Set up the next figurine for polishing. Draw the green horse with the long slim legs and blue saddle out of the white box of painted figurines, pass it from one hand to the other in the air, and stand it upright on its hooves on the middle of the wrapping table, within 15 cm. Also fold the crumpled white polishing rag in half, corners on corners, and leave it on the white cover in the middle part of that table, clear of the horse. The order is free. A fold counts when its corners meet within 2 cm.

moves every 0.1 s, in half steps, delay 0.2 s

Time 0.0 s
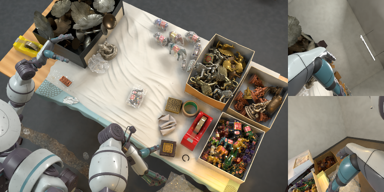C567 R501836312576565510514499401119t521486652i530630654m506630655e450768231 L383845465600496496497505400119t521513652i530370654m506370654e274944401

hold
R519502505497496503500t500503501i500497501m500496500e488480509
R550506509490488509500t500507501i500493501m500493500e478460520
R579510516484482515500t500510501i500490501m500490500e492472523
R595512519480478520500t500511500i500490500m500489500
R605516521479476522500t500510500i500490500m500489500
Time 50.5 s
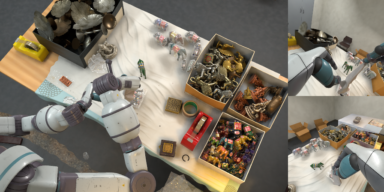C567 R464845419483585550597522496000t518547654i527559653m509556578e480838292 L436869413574562526533500406014t521466653i523418654m509446593e309900376

hold
hold
hold
hold
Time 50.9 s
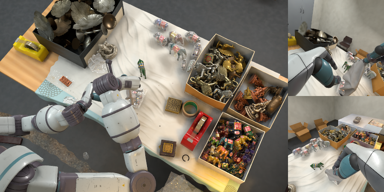C567 R464845419483585550597522496000t518547654i527559653m509556578e480838292 L436869413574562526533500406014t521466653i523418654m509446593e309900376

hold
hold
hold
hold
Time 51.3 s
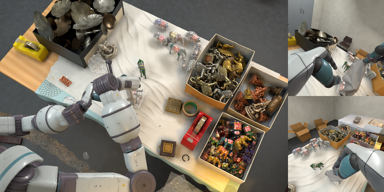C567 R464845419483585550597522496000t518547654i527559653m509556578e480838292 L436869413574562526533500406014t521466653i523418654m509446593e309900376

hold
hold
hold
hold
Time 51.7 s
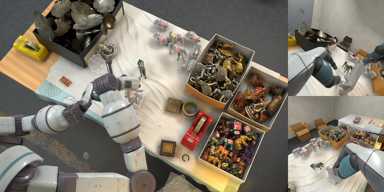C567 R464845419483585550597522496000t518547654i527559653m509556578e480838292 L436869413574562526533500406014t521466653i523418654m509446593e309900376

hold
hold
hold
hold
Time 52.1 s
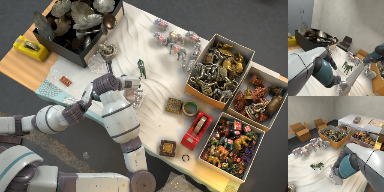C567 R464845419483585550597522496000t518547654i527559653m509556578e480838292 L436869413574562526533500406014t521466653i523418654m509446593e309900376

hold
hold
hold
hold
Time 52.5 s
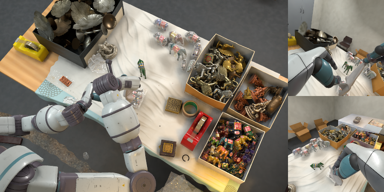C567 R464845419483585550597522496000t518547654i527559653m509556578e480838292 L436869413574562526533500406014t521466653i523418654m509446593e309900376

hold
hold
hold
hold
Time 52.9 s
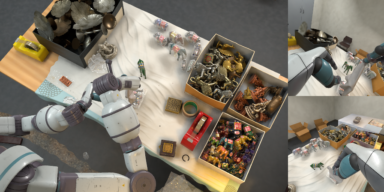C567 R464845419483585550597522496000t518547654i527559653m509556578e480838292 L436869413574562526533500406014t521466653i523418654m509446593e309900376

hold
hold
hold
hold
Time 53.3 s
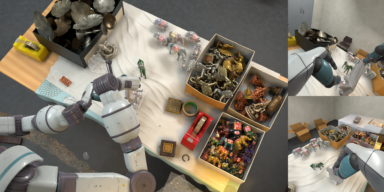C567 R464845419483585550597522496000t518547654i527559653m509556578e480838292 L436869413574562526533500406014t521466653i523418654m509446593e309900376

hold
hold
hold
hold
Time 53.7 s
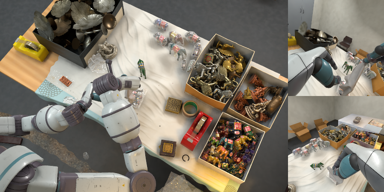C567 R464845419483585550597522496000t518547654i527559653m509556578e480838292 L436869413574562526533500406014t521466653i523418654m509446593e309900376

hold
hold
hold
hold
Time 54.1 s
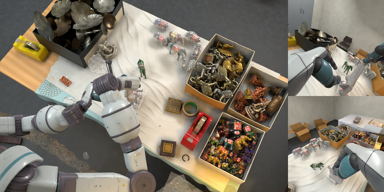C567 R464845419483585550597522496000t518547654i527559653m509556578e480838292 L436869413574562526533500406014t521466653i523418654m509446593e309900376

hold
hold
hold
hold
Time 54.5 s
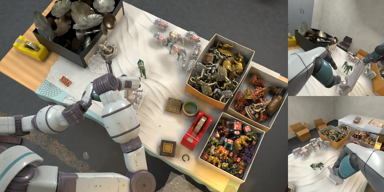C567 R464845419483585550597522496000t518547654i527559653m509556578e480838292 L436869413574562526533500406014t521466653i523418654m509446593e309900376

hold
hold
hold
hold
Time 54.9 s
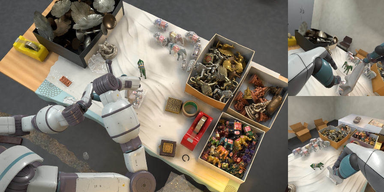C567 R464845419483585550597522496000t518547654i527559653m509556578e480838292 L436869413574562526533500406014t521466653i523418654m509446593e309900376

hold
hold
hold
hold
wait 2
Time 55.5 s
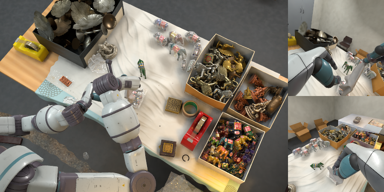C567 R464845419483585550597522496000t518547654i527559653m509556578e480838292 L436869413574562526533500406014t521466653i523418654m509446593e309900376

hold
hold
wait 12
R502500501500488500500 L497500514500510500500
R502500501500478500500 L492498529499522502500
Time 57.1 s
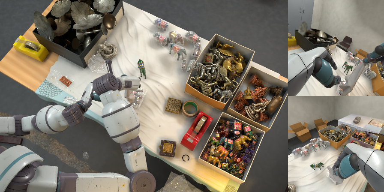C567 R464845419483585550597522496000t518547654i527559653m509556578e480838292 L436869413574562526533500406014t521466653i523418654m509446593e309900376

R504500501502470501500 L486496540499532502500
R503500503501464503500 L484496543499536502500e436484573
R504498501501462503500 L484496543499538502500e428470595
R506498502502462501500 L486494544499538502500e429462598
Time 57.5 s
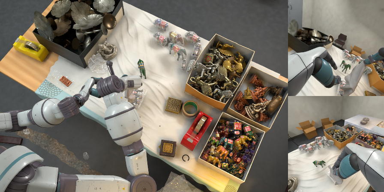C567 R464845419475585546597522512000t518547654i527559653m509556578e481837288 L434869418577563513517500401014t521466653i523418654m509446593e303899383

R504500501502462501500 L489496543499538502500
R503500503502462501500e507482475 L495496538499540502500
R504500501501462503500 L502496535500540500500
R504500501501462503500t504504499i498505501m500499505 L507496534500540500500
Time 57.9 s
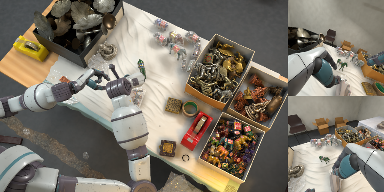C567 R464845419463585538590522538000t518547653i527559653m509556578e482834282 L432868426576564493491500400014t521466653i523418655m509446593e290893401

R503500503501462503500m500499509 L510498531498538499500
R502500505502462501500m500499510 L510496531498538499500e469444568
R503500503502462501500t503503499i499504501m500500507 L510496531498538499500e473440569
R501498503502464501500m500500505 L511496534501538498500
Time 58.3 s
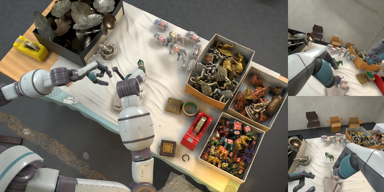C567 R464845419454585526576522561000t518546654i526561654m509554585e483831279 L434868431571565472464500407014t521466653i523418655m509446593e282884415

R501500503499468502500i500504501 L511500529498534499500
R501498503499474502500t503504499i500503501 L508496524498528499500
R501500503501484503500 L503496514498516499500
R500500500502494501500
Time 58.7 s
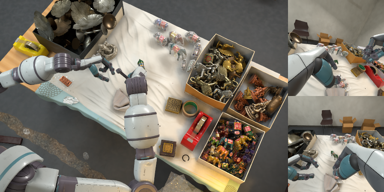C567 R464845419450585515561522576000t518546653i526561654m509554591e483831281 L436867436563565457444500417014t521466653i523418655m509446593e278873428

Rm500500499 L500500500501502498500
Rt503504499i500501500
Rm500500498 L500502500500500500500
Rt502503499
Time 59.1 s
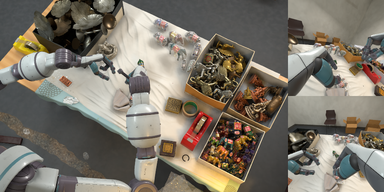C567 R464845419448585512555522581000t519547653i526563655m509554591e483831282 L436867438560564452437500422014t521466653i523418655m509446593e278869431

L500500500
hold
hold
hold
hold
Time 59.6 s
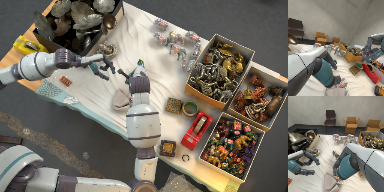C567 R464845419448585512555522581000t519546653i526561654m509554589e483831281 L436867438560564452438500422014t521466653i523418655m509446593e278869431

Rm500500499
Ri500503501
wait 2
Ri500501500
R500502500 L500506500501498503500t500503500i499497500
R502508501504498501500t502496500i500509501m500500501 L501524496504492508500t500506500i499494500
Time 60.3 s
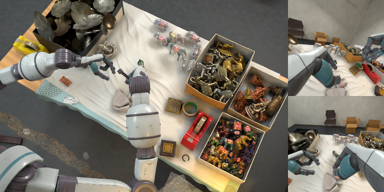C567 R464845419448585512555522581000t519548653i526563655m509554589e483831281 L436867438560564452438500422014t521466653i523418655m509446593e278869431

R504516499507496505500t501486500i498520502m500500503 L502544494507486515500
R509524499509496505500t501481500i498521501m500500504 L505558491510480520500
R509528499511496506500t501485500i497521500 L507562492513476524500e530520481
R508532501514494507500i498511498 L505568491515476524500e535520479
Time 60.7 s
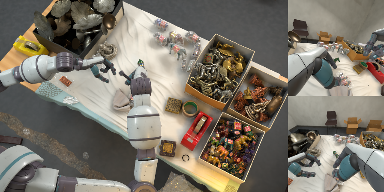C567 R465847420447583514553520582004t520540653i526573657m509554590e483832280 L436874437558570458443498418022t521471653i522412655m509446593e279871429

R508532501514494507500t501498500i499505499 L505568491515476524500e538520477
R511534500514494507500i499500499 L505570491512476526500e543520475
R511532500514494507500t500501500i499499500 L507570492512476526500e547518475
R510532501516494508500 L509572493513476524500e547516475
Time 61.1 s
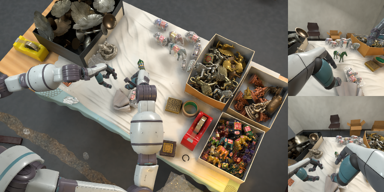C567 R466853420442579519548515586022t521529653i524587655m509554593e481835275 L437888436551582475458498409023t521472653i522412655m509446593e286876424

R508534501516494508500 L510570491512480519500e543516475
R508536501514494507500 L509562493508488513500e529514479
R508532501514494507500 L506552494504494508500e515512482
R506530502512494507500 L506544496e507510486
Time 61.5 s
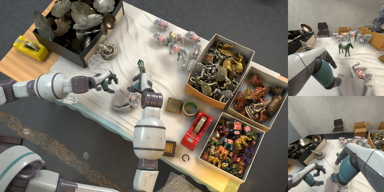C567 R468860420437574524543508590021t521530653i523587655m509554593e479839271 L438903435541590488473500404023t521472653i522412655m509446593e294879419

R506528500512496507500 L506542496e502510488
R506522500511496506500e491516495 L507538498
R504518499507498505500 L505530498
R502510501 L503518499
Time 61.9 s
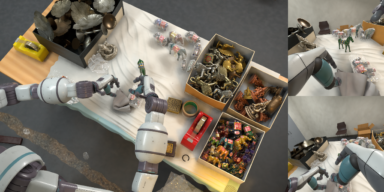C567 R469865421433569528540502592021t521530653i523587655m509554593e476845270 L439912434539591489474500403023t521472653i522412655m509446593e297882416

L501506498
hold
hold
hold
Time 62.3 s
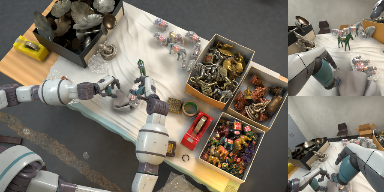C567 R470867421432567529539500592021t521530653i523587655m509554593e475846269 L440916434539591489474500403023t521472653i522412655m509446593e297883414

L500504500
L500508500
hold
hold
hold
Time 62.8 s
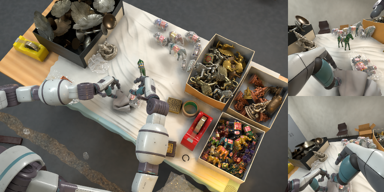C567 R470867421432567529539500592021t521530653i523587655m509554593e475846269 L440916434539591489474500403023t521472653i522412655m509446593e297883414

L500504500
L500508500
hold
hold
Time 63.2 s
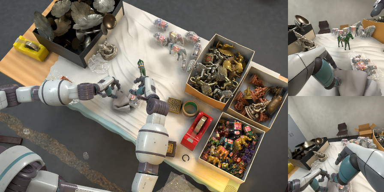C567 R470867421432567529539500592021t521530653i523587655m509554593e475846269 L440917434539591489474500403023t521472653i522412655m509446593e297883414

hold
Lt500496500i500503500
Lt500494500i500504500
hold
Lt500495500i500504500
Lt500496500i501504500
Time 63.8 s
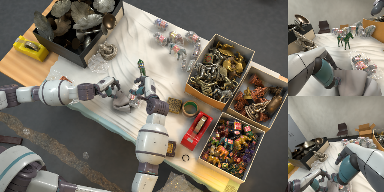C567 R470867421432567529539500592021t521530653i523587655m509554593e475846269 L440918434539591489474500403020t521470653i522413655m509446593e297883414

Li501504500
Lt500496500i501504500
Lt500496500i500504500
Lt500496500i500504500
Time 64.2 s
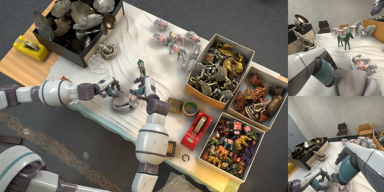C567 R470867421432567529539500592021t521530653i523587655m509554593e475846269 L440918434539591489474500403011t521464653i523418655m509446593e297883414

Lt500496500i500504500
Lt500496500i501504500
Lt500496500i501504500
Lt499496500i500504500
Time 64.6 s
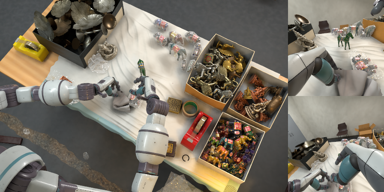C567 R470867421432567529539500592021t521530653i523587655m509554593e475846269 L440918434539591489474500403005t522460653i524422655m509446593e297883414

Lt500496500i500504500
Lt500496500i500504500
Lt500495500i501505500
Lt500495500i501505500
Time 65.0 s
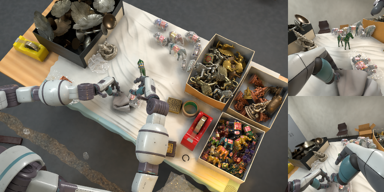C567 R470867421432567529539500592021t521530653i523587655m509554593e475846269 L440918434539591489474500403000t521455653i524427655m509446593e297883414

Lt500495500i501505500
Lt500494500i501505500
Lt500493499i501507499
Lt500496499i500504499
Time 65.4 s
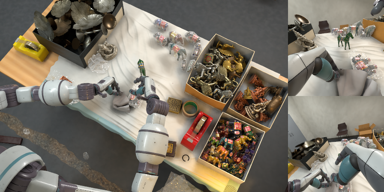C567 R470867421432567529539500592021t521530653i523587655m509554593e475846269 L440918434539591489474500403000t522451654i525431655m509446593e297883414

Lt500490497i501510497m500500499
Lt501483494i502515495m500501496
Lt502479493i503518494
Lm500500496
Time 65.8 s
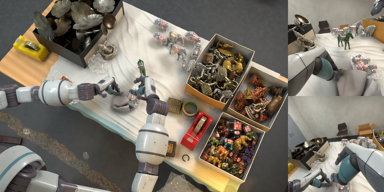C567 R470867421432567529539500592021t521530653i523587655m509554593e475846269 L440918434539591489474500403000t521452655i525433656m509446593e297883414

Lm500500496
Lm500500496
Lm500500496
Lm500500496
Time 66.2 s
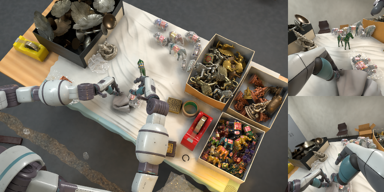C567 R470867421432567529539500592021t521530653i523587655m509554593e475846269 L440918434539591489474500403000t521452655i525434655m509446588e297883414

Lm500500496
Lm500500496
Lm500499497
hold
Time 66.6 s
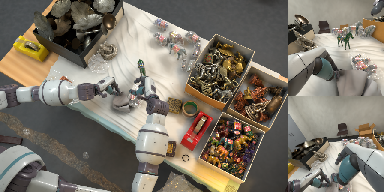C567 R470867421432567529539500592021t521530653i523587655m509554593e475846269 L440918434539591489474500403000t521452655i525434655m509446583e297883414

Lm500498499
Lm500499499
Lm500499499
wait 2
L498488499
L496466499
L495446496e501488515
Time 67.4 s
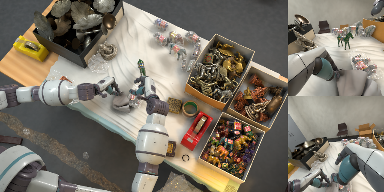C567 R470867421432567529539500592021t521530653i523587655m509554593e475846269 L440918434539591489474500403000t521452655i525434655m509444579e297883414

L493438495e501484520
L491432495e503484520
L488424498e503482520
L485418499e505480523
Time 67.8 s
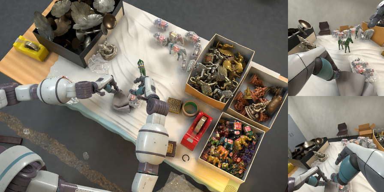C567 R470867421432567529539500592021t521530653i523587655m509554593e475846269 L439908433539591489474500403000t521452655i525434655m509444579e297882416

L483412500e506476525
L481412500e506474525
L483412500500502500500e508474526
L486414503499504497500e505474527
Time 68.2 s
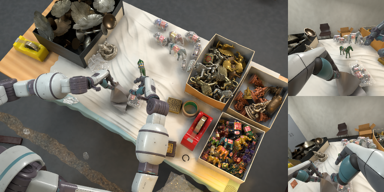C567 R470868421432567529539500592021t521530653i523587655m509554593e475846269 L436891433540591490474500403000t521452655i525434655m509444579e297878421

L489418507497506497500e503474527
L492420510498510495500e501472526
L495424513496512492500e498474525
L497428514497512490500e494476523
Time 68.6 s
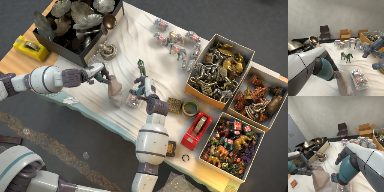C567 R470867421432567529539500592021t521530653i523587655m509554593e475846269 L433873433541590488472500404000t521452655i525434655m509444579e298872426

L497430514497512490500
L499448510496510492500
L500476506497506497500
L499496502
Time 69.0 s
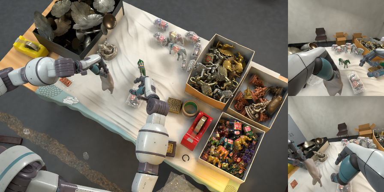C567 R470867421432567529539500592021t521530653i523587655m509554593e475846269 L432859435545588484465500406000t521452655i525434655m509444579e297867431

hold
hold
hold
hold
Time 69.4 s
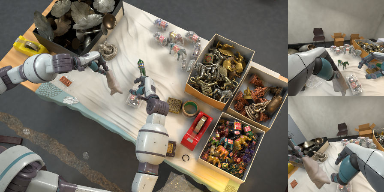C567 R470868421432567529539500592021t521530653i523587655m509554593e475846269 L432854436546587481462500408000t521452655i525434655m509444579e297866432

hold
hold
hold
hold
